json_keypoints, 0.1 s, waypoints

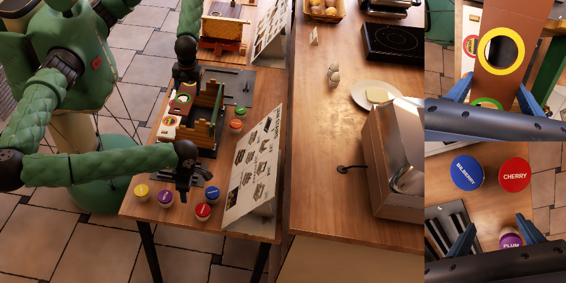R 670 -546 74, 0 0 -100, 0 -100 0, 75. L 590 -148 197, 0 0 -100, 100 -4 0, 76. Base. Camera 863 -1237 1150, -10 65 -75, 98 17 2
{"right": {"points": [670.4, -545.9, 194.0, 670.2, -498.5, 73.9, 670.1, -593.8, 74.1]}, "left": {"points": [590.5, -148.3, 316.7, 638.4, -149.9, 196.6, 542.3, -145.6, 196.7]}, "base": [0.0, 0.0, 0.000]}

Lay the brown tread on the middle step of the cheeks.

{"right": {"points": [671.2, -545.8, 193.8, 671.1, -498.1, 73.8, 671.1, -593.4, 73.8]}, "left": {"points": [601.7, -165.3, 277.4, 644.5, -164.6, 157.3, 558.4, -164.6, 157.5]}, "base": [-0.1, 0.6, 0.001]}
